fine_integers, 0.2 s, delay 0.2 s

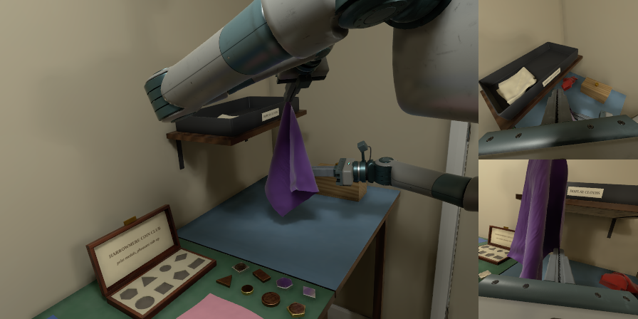R 601 -67 200, 77 63 -5, 63 -77 0, 2. L 582 -15 452, 77 -28 -57, -34 -94 -1, 2. Base. Camera -258 605 589, 85 -44 -30, -48 -87 -8
60093,-6704,20010,-18788,-6681,-17806,194,58192,-1495,45176,26154,-4609,13663,228,0,0,0

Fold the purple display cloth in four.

60293,-7151,20834,-18887,-7262,-18074,0,58133,-1256,45175,26115,-4770,13721,0,11,1,3
